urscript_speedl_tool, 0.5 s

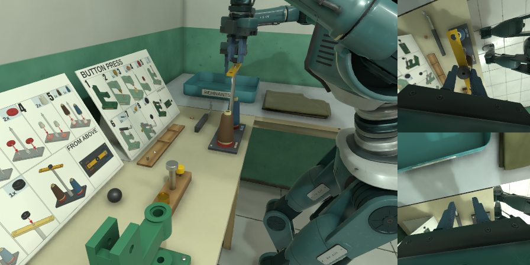R 155 266 1134, 0 100 0, 96 0 -28, 39. L 124 157 849, 0 100 0, 68 0 -73, 28. Base. Camera 445, 1 45 89, 100 -3 0

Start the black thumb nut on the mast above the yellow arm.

speedl(in_tool([0.000, 0.000, 0.000, 0.00, 0.00, 0.00]), a=5) # right
rq_move(166) # right
speedl(in_tool([-0.001, -0.001, 0.022, 0.00, 0.00, 0.00]), a=5) # left
rq_move(254) # left
set_base([0.000, 0.000, 0.000])
